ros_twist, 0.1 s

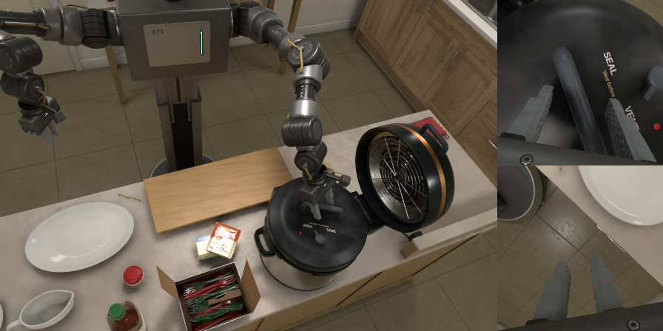R 369 -422 351, 0 0 -100, 89 -46 0, 22. L 753 337 318, 36 30 -88, 56 -83 -5, 56. Base. Camera 1152 -90 1245, -52 21 -82, 24 97 10

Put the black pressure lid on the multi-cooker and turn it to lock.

right_twist: {linear: {x: 0.000, y: 0.000, z: 0.000}, angular: {x: 0.00, y: 0.00, z: 0.00}}
right_gripper: {position: 0.022}
left_twist: {linear: {x: -0.061, y: -0.043, z: 0.124}, angular: {x: 0.00, y: 0.00, z: 0.00}}
left_gripper: {position: 0.056}
cmd_vel: {linear: {x: 0.000, y: 0.000}, angular: {z: 0.00}}
